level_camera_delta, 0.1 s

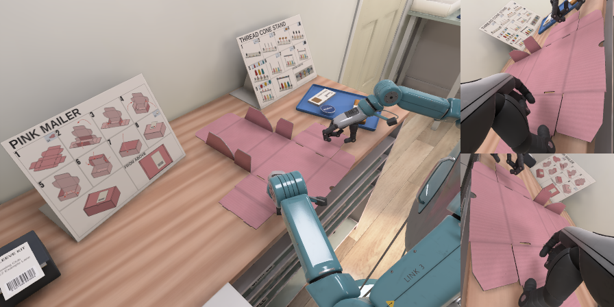R 368 669 829, -10 99 -1, -99 -10 -4, 29, tips 17 17 107, 16 77 107, 6 44 74. L 130 667 569, 0 99 11, 5 11 -99, 28, tips 16 -17 107, 16 -77 107, 6 -44 74. Base. Camera 698, 0 65 76, 100 0 0

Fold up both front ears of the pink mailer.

R508524498500500500501t500500500i500500500m499500500 L502525491500500500501t500500500i500500501m500500501 B500500500
